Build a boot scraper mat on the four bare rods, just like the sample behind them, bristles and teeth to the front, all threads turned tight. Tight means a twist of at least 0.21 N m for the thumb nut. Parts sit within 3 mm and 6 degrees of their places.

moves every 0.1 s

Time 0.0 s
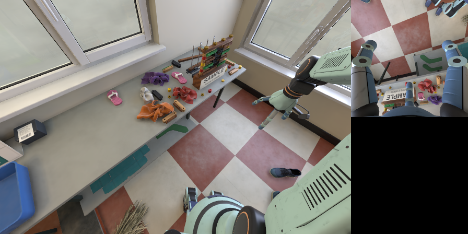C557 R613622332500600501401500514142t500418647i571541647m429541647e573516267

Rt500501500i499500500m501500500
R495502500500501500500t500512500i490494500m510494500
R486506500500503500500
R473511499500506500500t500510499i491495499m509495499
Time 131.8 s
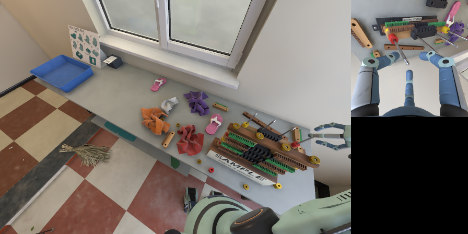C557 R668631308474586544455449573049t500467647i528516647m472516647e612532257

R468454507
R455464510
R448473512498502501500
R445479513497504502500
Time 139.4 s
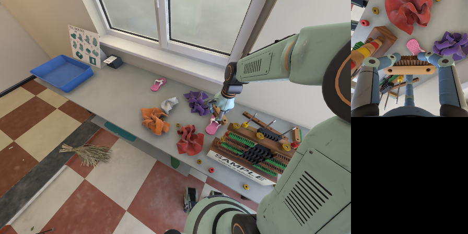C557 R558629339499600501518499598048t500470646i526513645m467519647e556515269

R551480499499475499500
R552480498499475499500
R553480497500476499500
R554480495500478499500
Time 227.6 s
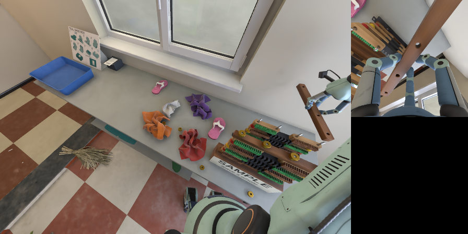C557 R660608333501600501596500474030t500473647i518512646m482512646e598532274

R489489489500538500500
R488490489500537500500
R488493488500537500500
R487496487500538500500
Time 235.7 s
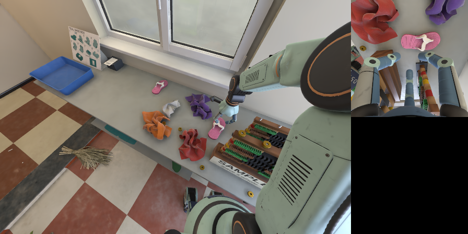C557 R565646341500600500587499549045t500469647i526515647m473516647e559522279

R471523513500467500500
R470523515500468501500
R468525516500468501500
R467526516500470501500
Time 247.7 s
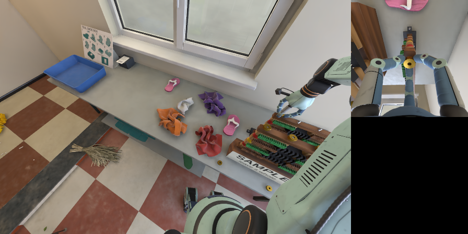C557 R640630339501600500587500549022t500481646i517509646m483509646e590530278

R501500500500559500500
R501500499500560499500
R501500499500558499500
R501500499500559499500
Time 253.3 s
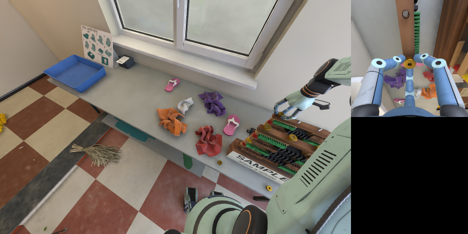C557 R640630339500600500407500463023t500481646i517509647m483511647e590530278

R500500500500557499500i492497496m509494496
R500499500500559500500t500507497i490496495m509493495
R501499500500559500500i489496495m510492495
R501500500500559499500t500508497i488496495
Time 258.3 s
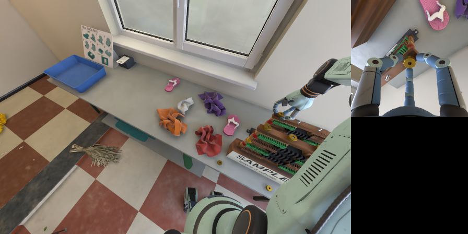C557 R640630339500600500511500599035t500474647i522513647m478513647e590530279

R500500499500442500500
R500500500500441501500
R500500500500441501500
R500500500500441500500
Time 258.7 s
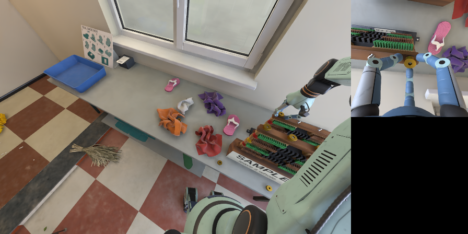C557 R640630339500600500438500579035t500474647i522513647m478513647e590530279

R500500500500440500500
R500500500500441500500
R500500500500442500500t500506500i495497500m505497500
R500500500500442500500t500511500i491495500
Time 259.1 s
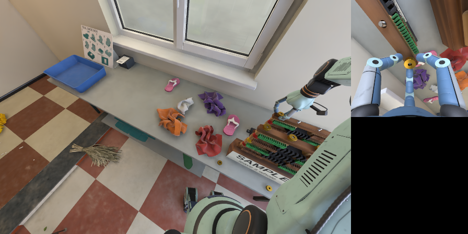C557 R640630339500600500401500489033t500476647i521513647m479513647e590530278

R500500500500446501500t500505500i496497500m505497500
R500500500500465501500t500505500i495497500m501499500
Rt500503498i497497498m506497497
Rt500507497i493495496m510495495
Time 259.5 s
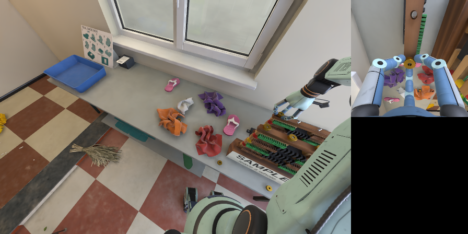C557 R640630339500600500419500441024t500481647i517510647m481510648e590530279

Rt500509495i489493493m514493493
R500500500500504499500i490493494m513494494
R500499500500525499500
R500499500500547500500
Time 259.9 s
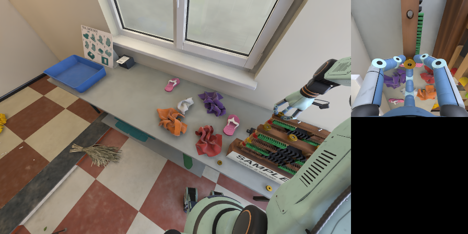C557 R640630339501600500411500454022t500482646i517509646m483511647e590530278

R500499500500557500500
R500499500500558499500
R500499500500558499500i488495495m510492495
R500499500500559500500
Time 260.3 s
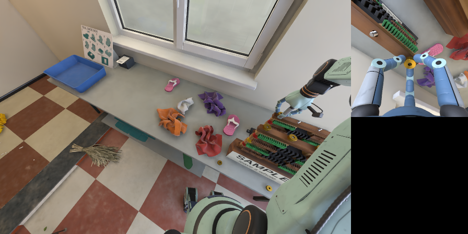C557 R640630339501600500404501528022t500482646i517509646m483511646e590530279

R501499500500560500500
R501499500500559500500
R500499500500559499500
R501499500500559499500
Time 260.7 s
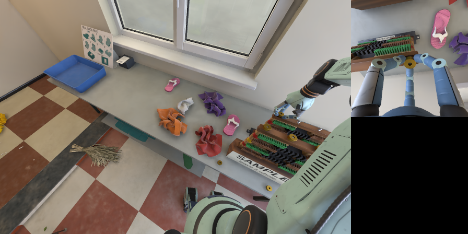C557 R640630339500600500473500596022t500482646i517509647m484511646e590530279

R501499500500559499500
R501499500500559500500
R501499500500559500500i487496494m508492495
R501500500500559499500
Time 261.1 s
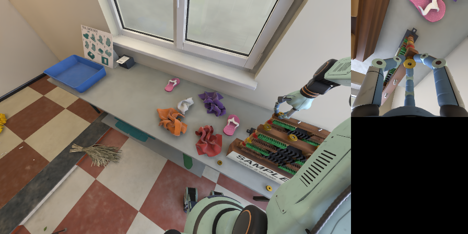C557 R640630339500600500558500582022t500481646i518509647m484510646e590530279

R501500500500560499500
R501499500500559499500
R502499499500559499500
R501499499500558499500
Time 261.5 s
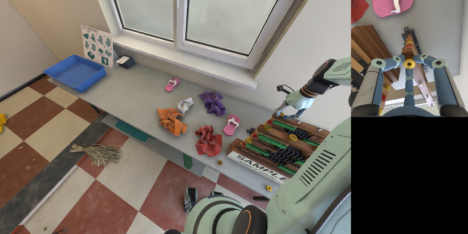C557 R640630339500600500600500505022t500481646i517509646m483509646e590530279

R501499499500558500500
R501499499500559500500
R501499499500560499500
R501499499500559499500
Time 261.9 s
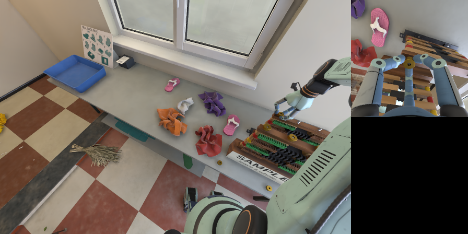C557 R640630339500600500566500425022t500481646i516509646m482509646e590530279

R501499499500559499500i490496495m511495495
R500499499500559499500
R500499499500559499500
R500499499500554500500t500507497i492497497m508496497
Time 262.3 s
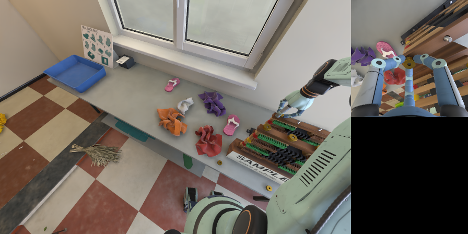C557 R640631339500600500483500401022t500481646i516509646m482509647e590530278

R500499500500534500500t500502499i497499499m503498499
Rt500499500i501501500m499500500
Rt500496500i502501500m497501500
R500500500500500500500t500495500i504502500m496502500
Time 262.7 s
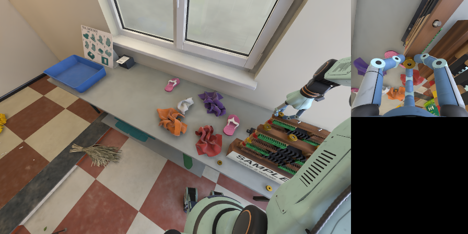C557 R640630339500600500455500411026t500479647i518510646m480510647e590530279

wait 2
Rt500499500i502501500
hold
Ri501501500
hold
Rm501501499
hold
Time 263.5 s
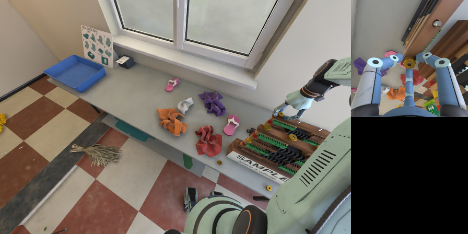C557 R640630339500600500455500411034t500475647i522512647m478512647e590530279

R500500500500496500500
R500500500500475500500
R500500500500453500500
R500500500500443500500
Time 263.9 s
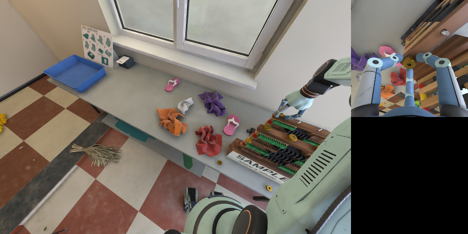C557 R640630339500600500490500401034t500475647i522513647m478513646e590530279

R500500500500441500500
R500499500500441501500
R500499500500442501500
R501500500500441500500
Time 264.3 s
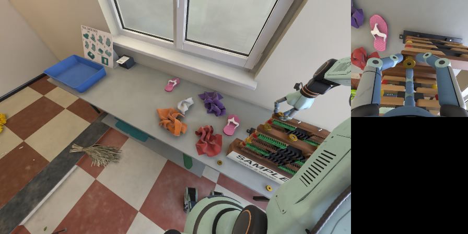C557 R640630339500600500571500430034t500475647i522513647m478513646e590530279

R500501499500441500500
R500500500500441501500
R500500500500442501500
R500500500500441500500
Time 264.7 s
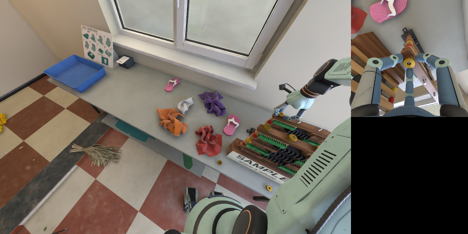C557 R640630339500600500599500511034t500475647i522513647m478513646e590530279

R500500500500441500500
R500500500500441501500
R500500500500441501500
R500500500500441500500
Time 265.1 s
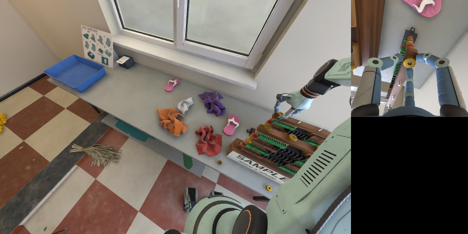C557 R640630339500600500553500585034t500475647i522513647m478513646e590530278

R500500500500441500500
R500500500500441500500
R500500500500442500500
R500500500500441500500
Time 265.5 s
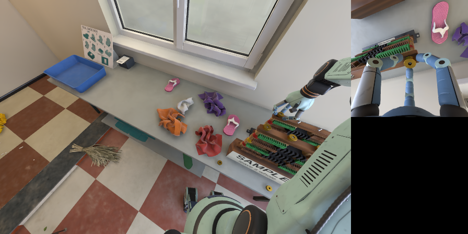C557 R640630339500600500467500594034t500475647i522513647m478513646e590530278

R500500500499441500500
R500500500499441500500
R500500500500441501500
R500500500500441501500
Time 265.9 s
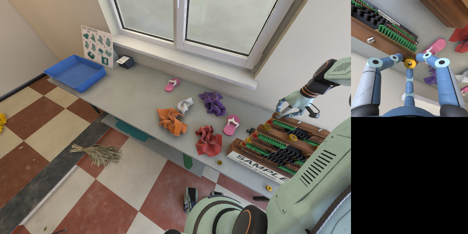C557 R640630339500600500406500533034t500475647i522513647m478513646e590530279

R500500500500441500500t500506500i495497500m504497500
R500500500500441500500t500502500i498499500m501499500
R500500500500445500500t500504498i494496497m505497498
R500500500500466500500t500505500i496497500m504498500
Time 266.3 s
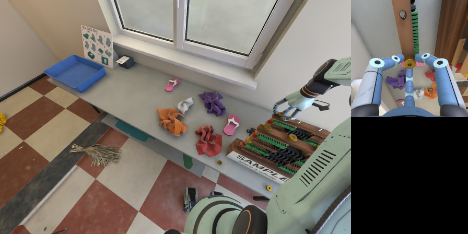C557 R640630339501600500414500450027t500478646i518511646m480511646e590530279

R500500500500488500500t500504501i497498501m503498501
Rt500498501i502501501m499501501
Rt500501499i497498498m504499498
R500501500500504500500t500505496i492495495m508496495
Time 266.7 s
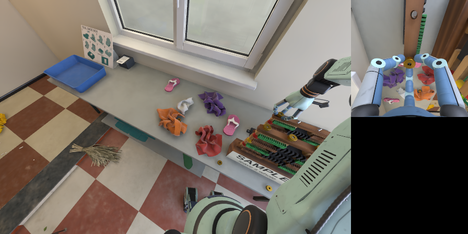C557 R640630339501600500420500440026t500480647i518510647m481511647e590530279

R500500500500525500500t500505498i494496497m507496497
R500500500500547500500
R501500500500557500500i493498497m506496497
R501500500500559499500t500505498i492497497m507495497
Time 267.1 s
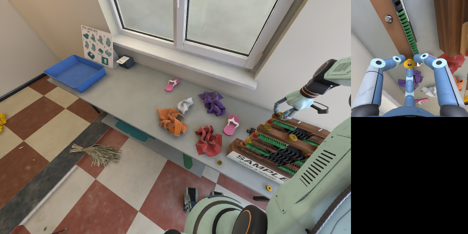C557 R640630339500600500400500495023t500481646i517509646m483511646e590530279

R500500500500559499500i491496496m508494496
R500500500500559500500t500505497i490496495
R501500500500559500500
R501500500500559499500
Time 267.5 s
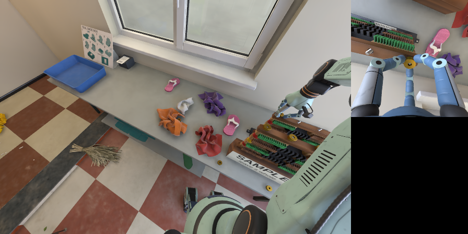C557 R640631339500600500434500575022t500481645i517509646m483511646e590530279

R501499500500558499500t500505498m507493496
R501499500500558499500
R501499500500559500500
R501499500500559500500
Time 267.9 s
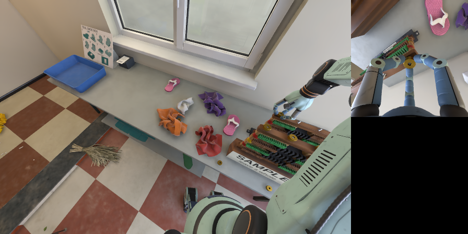C557 R640631339500600500517500598022t500481646i517509645m483510646e590530279

R501500500500558499500
R501500500500559499500
R501499499500559499500
R501499499500559499500
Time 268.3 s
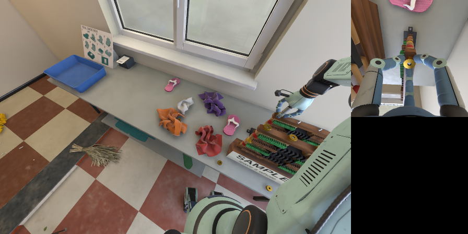C557 R640631339500600500582500558022t500481646i517509645m483509645e590530279

R501499499500559499500i489498496m507495496
R501499499501559500500
R501500499501558500500
R501499499500559499500
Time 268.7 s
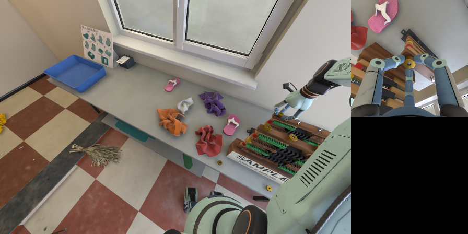C557 R640631339500600500593500462022t500480646i516509645m483509645e590530278

R501499499499559499500
R501499499500558500500
R500499499500559499500
R500499499500559499500t500507497i492497496
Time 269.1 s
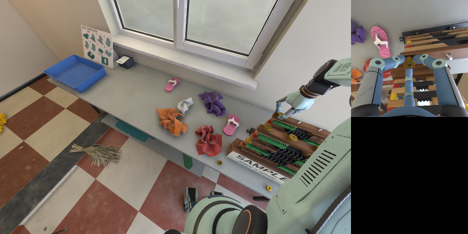C557 R640631339500600500539500408022t500480646i515509645m482509646e590530279

R500500500500559500500
R500500500500555500500t500505498i494498497m507497497
R500499500500535499500t500501499i498499499m502499499
Rt500498500i501500500m499500500
